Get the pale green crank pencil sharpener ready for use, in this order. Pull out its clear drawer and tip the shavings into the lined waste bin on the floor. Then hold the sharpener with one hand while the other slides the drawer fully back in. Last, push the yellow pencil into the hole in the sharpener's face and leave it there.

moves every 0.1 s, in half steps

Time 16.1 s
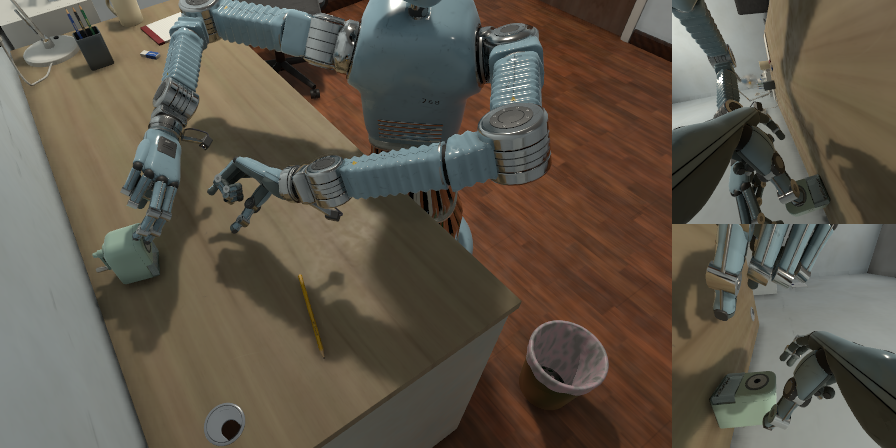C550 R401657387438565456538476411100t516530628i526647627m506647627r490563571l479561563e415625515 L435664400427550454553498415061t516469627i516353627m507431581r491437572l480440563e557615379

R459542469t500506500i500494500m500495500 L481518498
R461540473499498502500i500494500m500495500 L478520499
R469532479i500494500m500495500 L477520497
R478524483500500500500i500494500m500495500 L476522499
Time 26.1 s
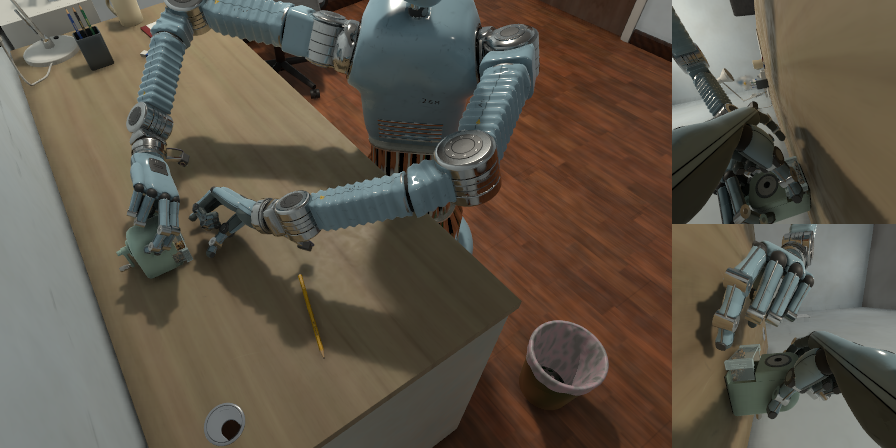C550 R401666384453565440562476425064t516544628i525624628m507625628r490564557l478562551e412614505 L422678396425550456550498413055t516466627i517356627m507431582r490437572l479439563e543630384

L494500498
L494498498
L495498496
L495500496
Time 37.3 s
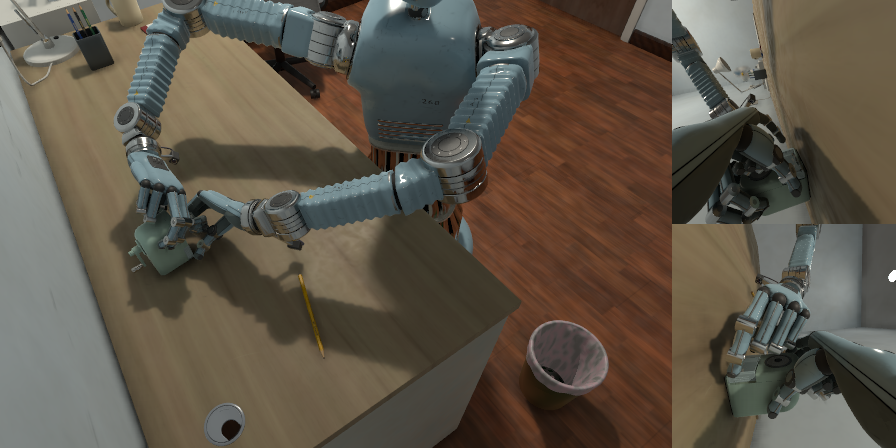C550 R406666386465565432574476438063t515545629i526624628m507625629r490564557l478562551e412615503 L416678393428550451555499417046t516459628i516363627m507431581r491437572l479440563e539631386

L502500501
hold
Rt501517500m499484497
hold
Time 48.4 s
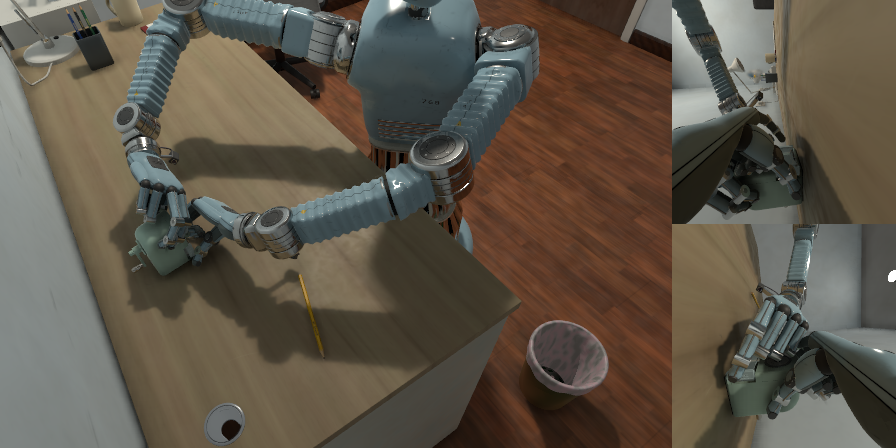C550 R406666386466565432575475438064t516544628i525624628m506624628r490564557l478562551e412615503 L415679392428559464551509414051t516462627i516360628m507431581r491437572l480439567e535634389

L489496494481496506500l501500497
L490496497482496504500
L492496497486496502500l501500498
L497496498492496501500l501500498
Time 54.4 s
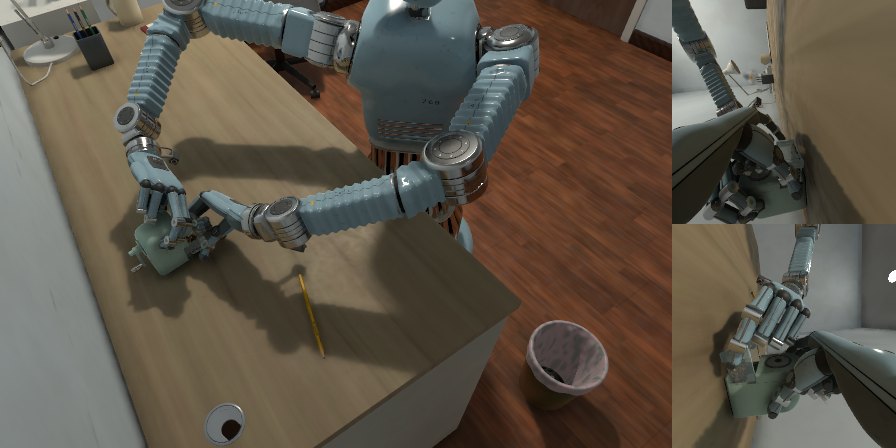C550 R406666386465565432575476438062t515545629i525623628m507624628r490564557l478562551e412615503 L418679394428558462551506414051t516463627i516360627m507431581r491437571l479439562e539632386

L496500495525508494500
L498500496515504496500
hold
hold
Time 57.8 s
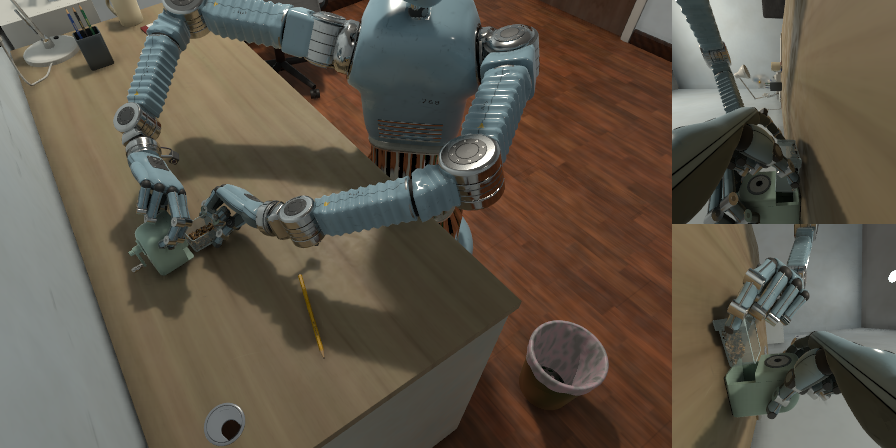C550 R406666386465565432575476438063t516544629i525623628m507624628r490564557l478562551e412615503 L426679401428562469549513414031t516448629i516371628m507431573r491436558l478437551e545631383

L506500505
hold
Lm501500496
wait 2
Lm500501498
hold
L499498502
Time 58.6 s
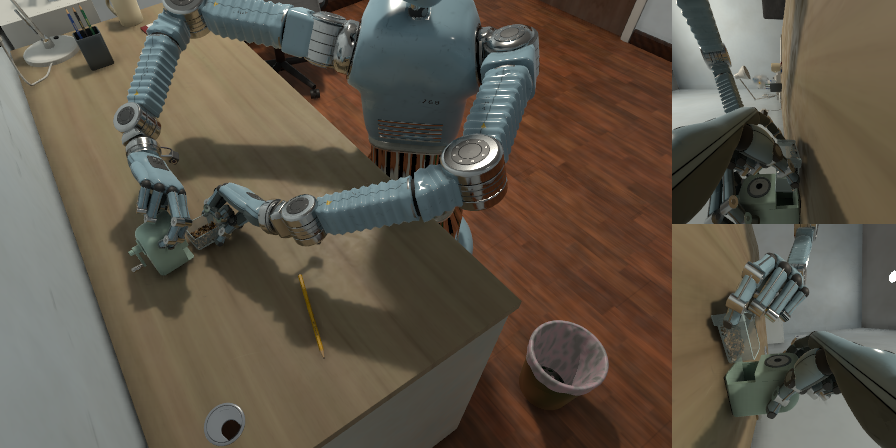C550 R406666386465565432575476438063t517544629i525623628m506624628r490564557l478562551e412615503 L426679401428563469549513414031t516448629i516371628m507430568r491436558l478437551e546631383

hold
hold
hold
L520492500
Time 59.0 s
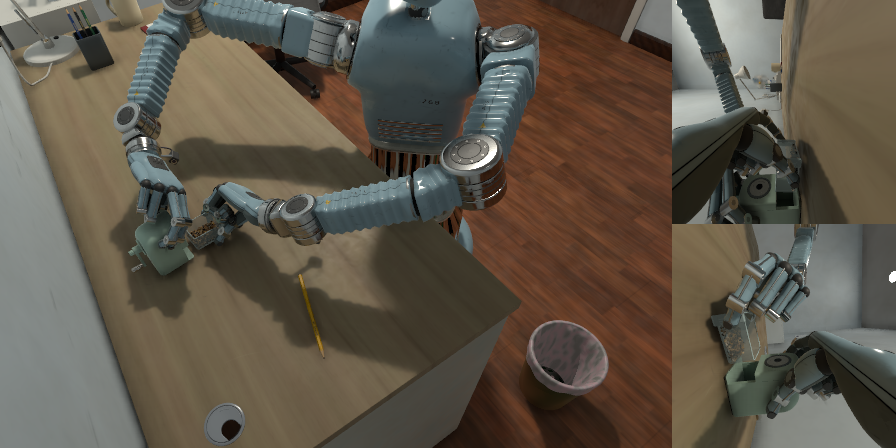C550 R406666386465565432575476438063t517544629i525623628m506624628r490564557l478562551e412615503 L426679402428563469549513414031t516448629i516371628m507430567r491436558l478437551e546631383

L541482499502500504500
L561474489502498507500
L577470478505498506500
L589466469506498509500
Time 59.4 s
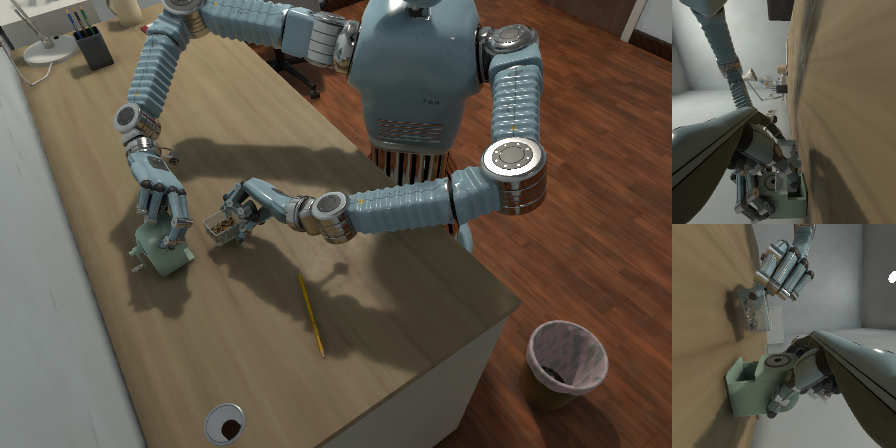C550 R406666385465565432575476438063t517544629i525624628m506624628r490564557l478562551e412615503 L438674399427561469549517415031t516448629i516371628m507430567r491436558l478437551e560630378

L596468462506500509500
R500500500 L599470459506500509500
Rt500516500 L599472459506498509500
L599474462506498509500
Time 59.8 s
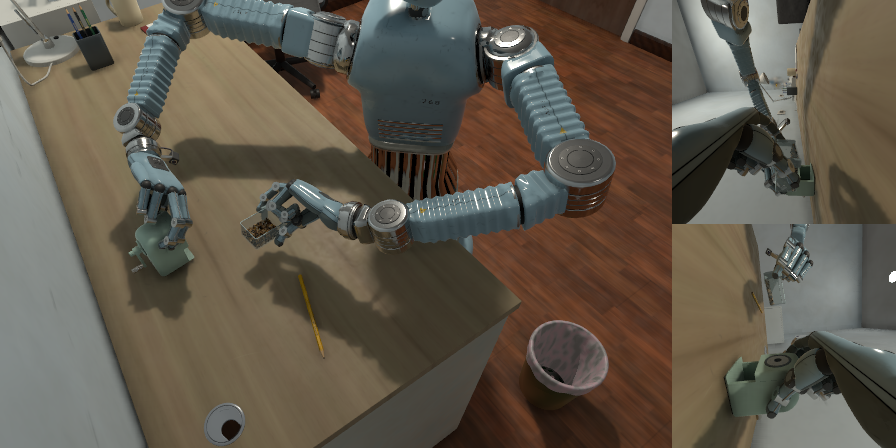C550 R406666385465565432575476438063t517544629i525623628m506624628r490564557l478562551e412615503 L462666390422556470549524417031t516448629i516371628m507430567r491436558l478437551e583631377

L601476463504498508500
L602478462502496507500
L603480463504496505500
R502500501 L604484466504498505500e587488534
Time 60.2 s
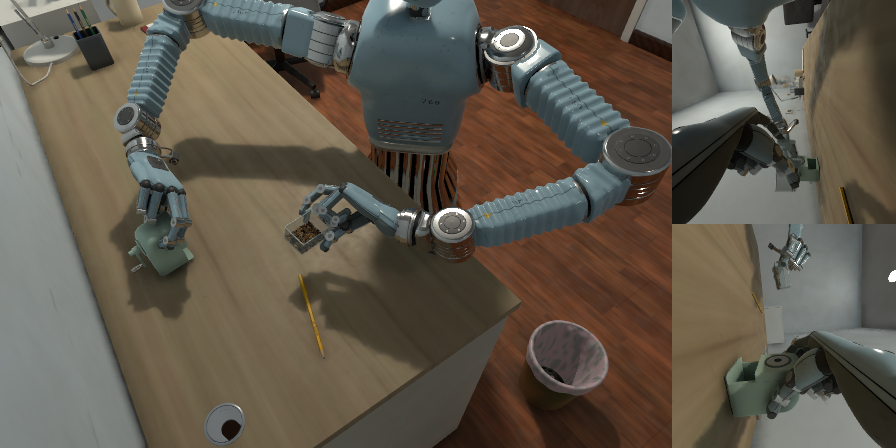C550 R406666386465565432575476438063t516544629i525623628m506624628r490564557l478562551e412615503 L484661382421552469550528418031t516448629i516371628m507430567r491436558l478437551e605631382

L604488469502496504500
R500500500 L606490473500496503500
L607494475499496502500
L607498478500496500500
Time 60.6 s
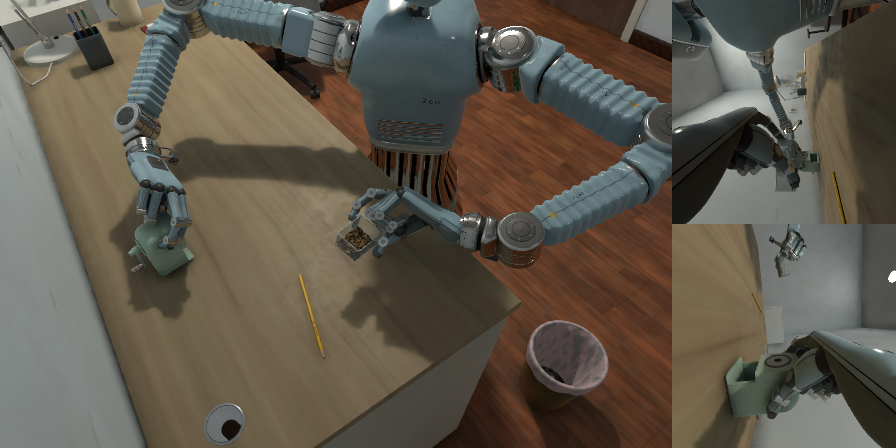C550 R406666386465565432575476438063t516544629i525623628m506624628r490564557l478562551e412615503 L507659376421551466553529420031t516448629i516371628m507430567r491436558l478437551e622628391

L608502484501496498500
L608504484500494497500
L608508487498494496500
L608510489498496493500
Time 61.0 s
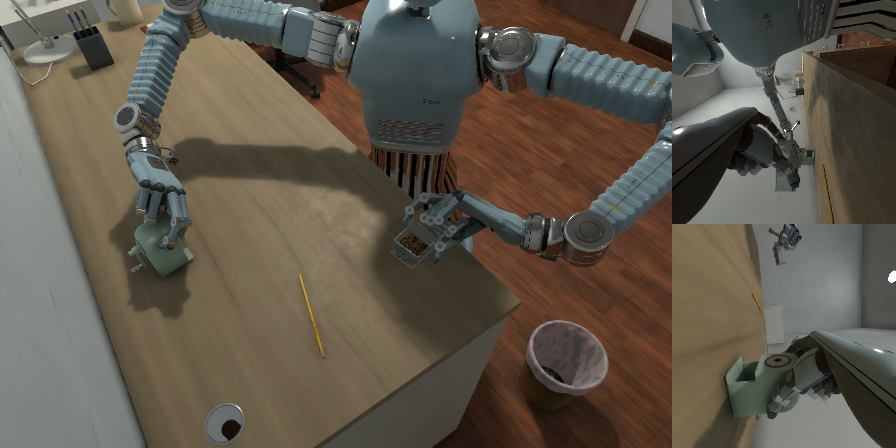C550 R406666386465565432575476438063t516544629i525623628m506624628r490564557l478562551e412615503 L530660373423552462557527422031t516448629i516371628m507430567r491436558l478437551e636623403

L609514492496496492500
L608518494497496490500
L606520495498496489500
L605524497498498489500
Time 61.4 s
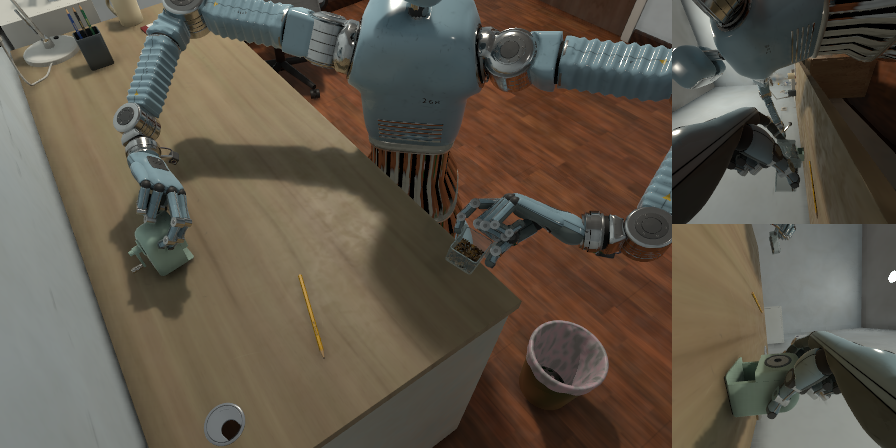C550 R406666386465565432575476438063t516544629i525623628m506624628r490564557l478562551e412615503 L554664372428556459561522424031t516448629i516371628m507430567r491436558l478437551e644618415

L605526497498498486500
L605530497498500483500
L603534500499500482500
L602540502500502480500
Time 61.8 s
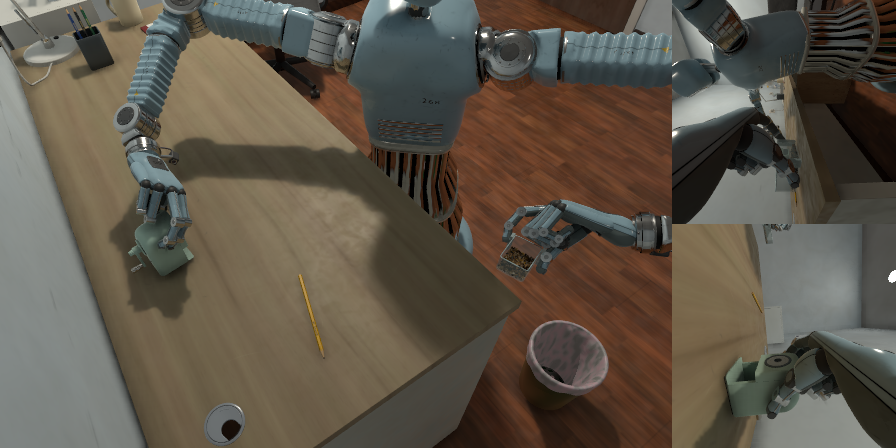C550 R406666386465565432575476438063t516544629i525623628m506624628r490564557l478562551e412615503 L576671372435564458563513424031t516448629i516371628m507430567r491436558l478437551e647614422

Rt499517500i499484499 L600544501500504477500
L597550501501506476500
L593556503501508473500e496504489
L586562505502510471500
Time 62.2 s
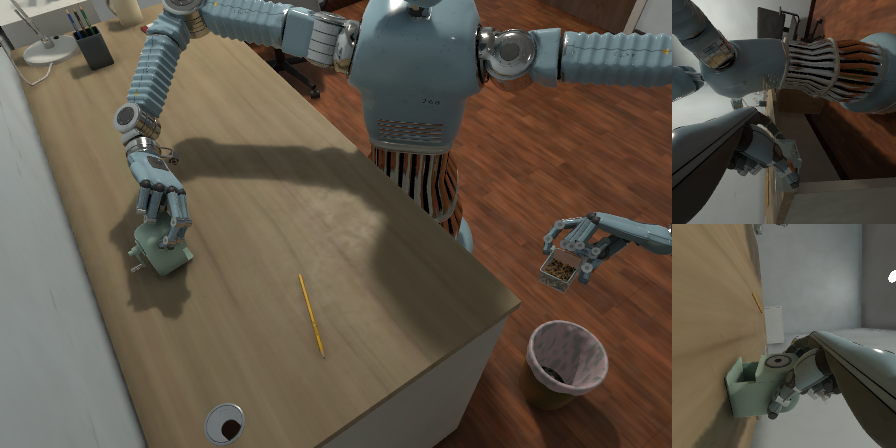C550 R406666386465565432575476438063t515544629i525623629m506624628r490564557l478562551e412615503 L595681373444573460561504421031t516448629i516371628m507430567r491436558l478437551e647614422

L579568505500512470500
L574576508500514470500
L570582510501516473500
L563588513499516474500
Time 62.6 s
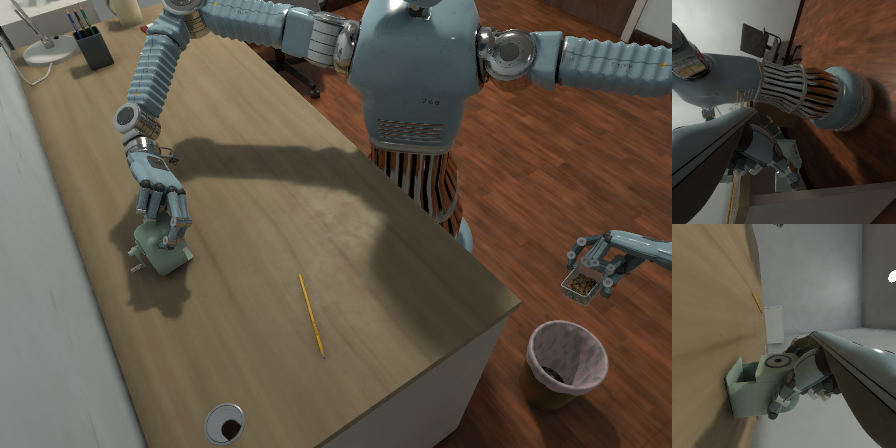C550 R406666386465565432575476438063t515544629i525623629m506624628r490564557l478562551e412615503 L611697375456583465552492415031t516448629i516371628m507430567r491436558l478437551e646619418

L556592515501516476500
L552592517500516477500
L551596519499514479500
L547596518499514482500
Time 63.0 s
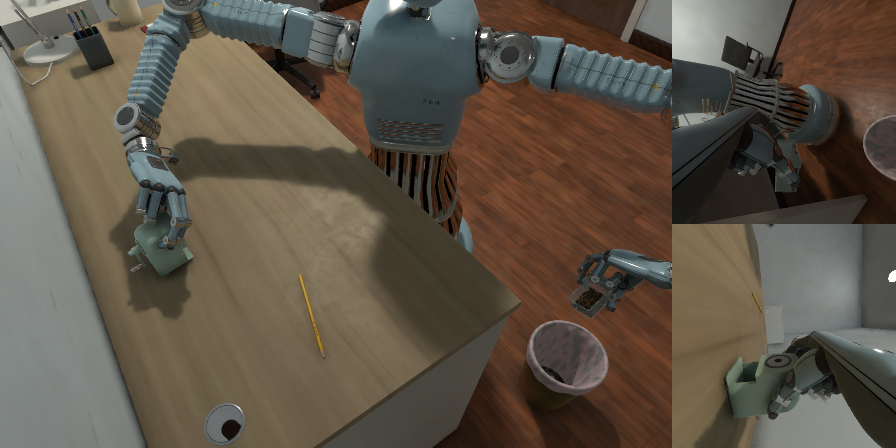C550 R406666386465565432575476438063t515544628i525623629m506624628r490564557l478562551e412615503 L623718378466589470540485410031t516448629i516371628m507430567r491436558l478437551e644628414

L544596518500516483500
L543598520502516481500
L541598521500514480500
L539598522501514478500
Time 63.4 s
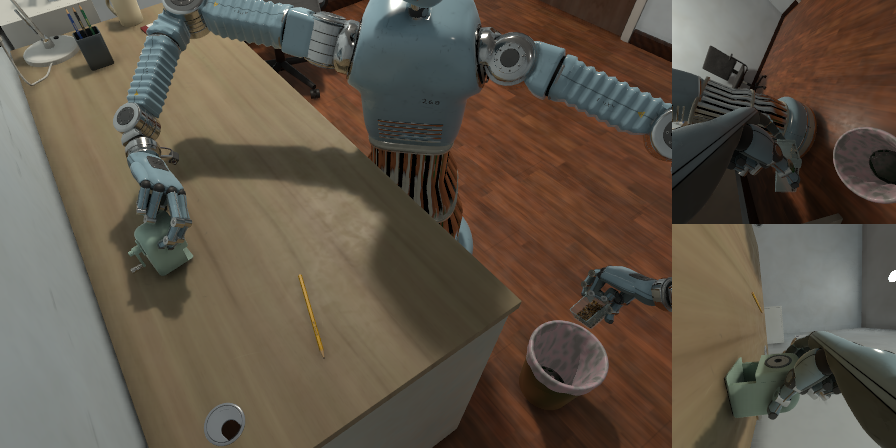C550 R406666385465565432575476438063t515544628i525623629m506624628r490564557l478562551e412615503 L633739383474593474528481406031t516448629i516371628m507430567r491436558l478437551e640640409

L536598522501514476500e470558480
L533598523502512471500e466556482
L533594523501510466500
L527586521501508463500
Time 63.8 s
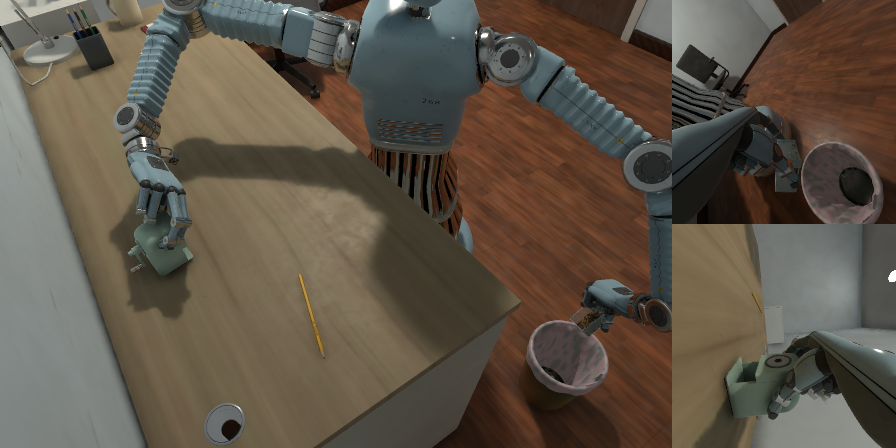C550 R406666386465565432575476438063t515544628i525623629m506624628r490564557l478562551e412615503 L642763388494597477513478403031t516448629i516371628m507430567r491436558l478437551e633653406

L521576516499506462500
Rt502517500m500485498 L513564510497504460500
L504552505495504461500
L497538498495504461500
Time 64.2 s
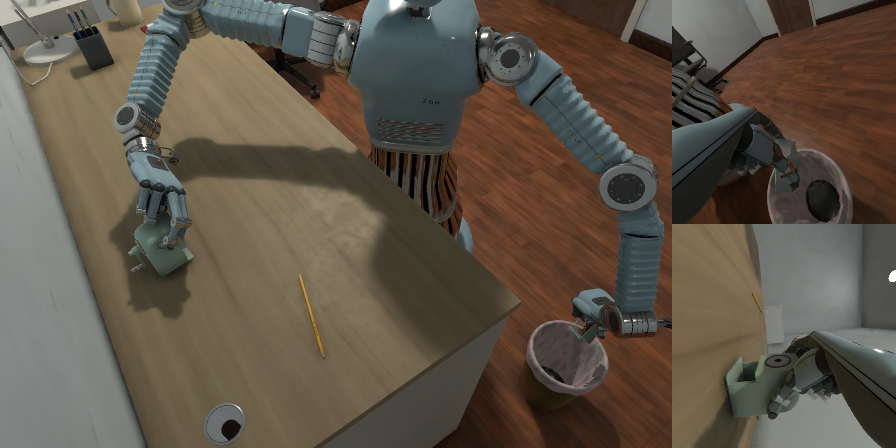C550 R406666386465565432575476438063t516544628i525623629m506624628r490564557l478562551e412615503 L646776390521595475503474404031t516448629i516371628m507430567r491436558l478437551e625663403

L490530493495504461500
L487524490492504461500
L484520491491506463500
L482518491491506463500
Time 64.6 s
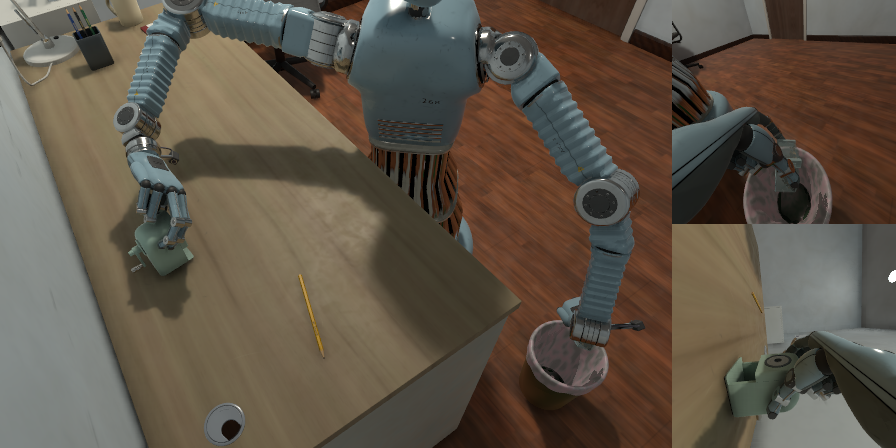C550 R406666386465565432575476438064t516544628i525624629m506624628r490564557l478562551e412615503 L645780388542585470492470405031t516448629i516371628m507430567r491436558l478437551e616667399

L482516494491504463500
L482514497489504464500
L483514500487506465500
L483514502484506465500
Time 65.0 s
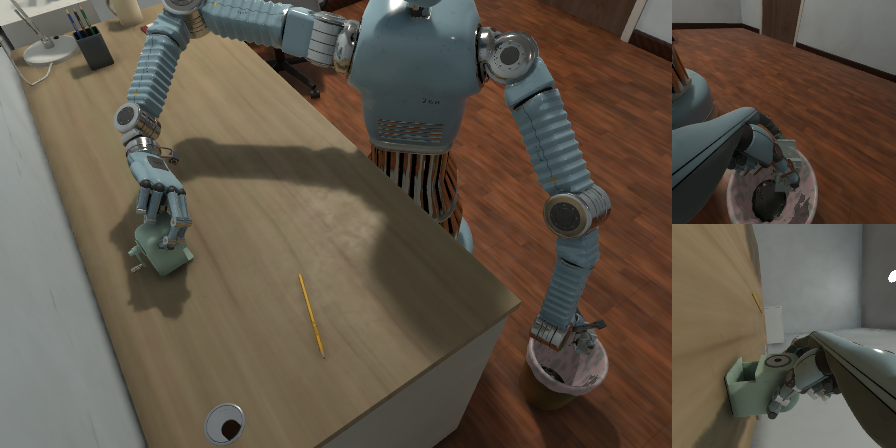C550 R406666386465565432575476438064t516544628i525624629m506624628r490564557l478562551e412615503 L641783387564565459478465409031t516448629i516371628m507430567r491436558l478437551e604675398

L485514506484506465500
L486512509483506467500
L487510510483506467500
L487506510481506468500e457548537
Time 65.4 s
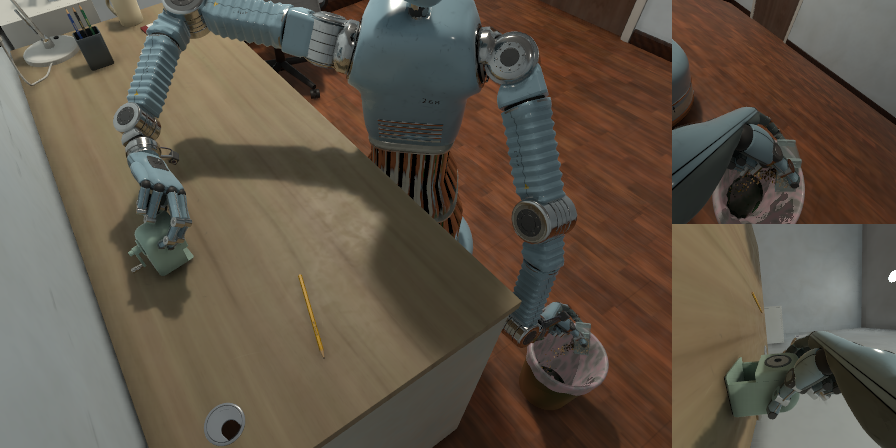C550 R406666386465565432575476438064t516544628i525624629m506624628r490564557l478562551e412615503 L639784388576541449465461415031t516448629i516371628m507430567r491436558l478437551e593684402

L485504514480506470500e462548544
L485498516479508469500
L487494518477508470500
L488492516478508473500
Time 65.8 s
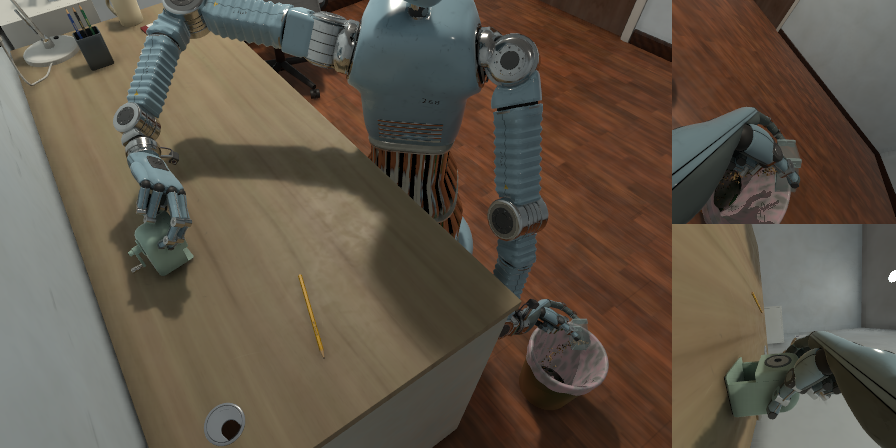C550 R406666386465565432575476438064t516544628i525624629m506624628r490564557l478562551e412615503 L636782391579515441451457424031t516448629i516371628m507430567r491436558l478437551e584694412

L488488516481506476500
L488486516483506480500i502530498
L492488511486504485500
L495494506493502492500
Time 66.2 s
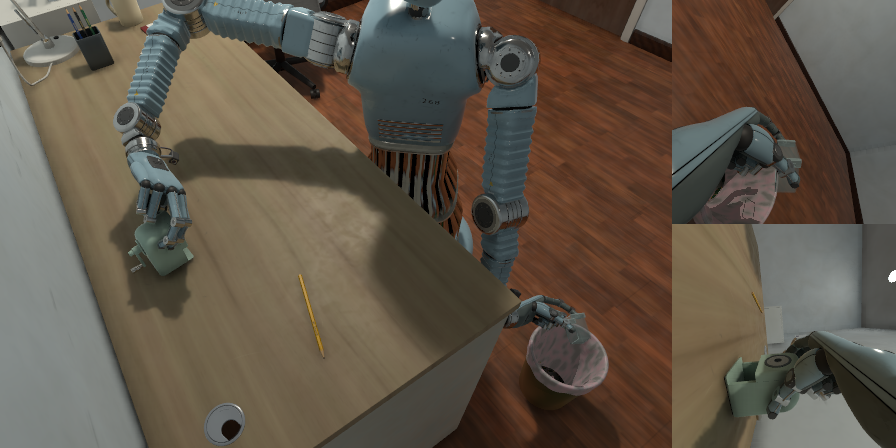C550 R406666386465565432575476438064t516544628i525624629m506624628r490564557l478562551e412615503 L634779393578497437443456431031t516448629i516371628m507430567r491436558l478437551e578699420

hold
hold
hold
hold
